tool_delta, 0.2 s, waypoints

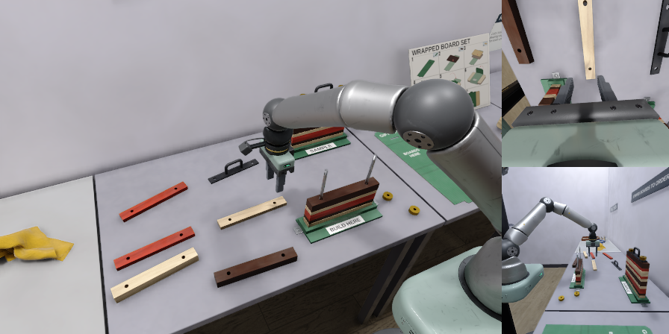R 63 653 651, 0 100 0, -42 0 91, 46. Camera 777, 0 68 74, 100 1 0

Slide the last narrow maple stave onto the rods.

R560511548500499504500
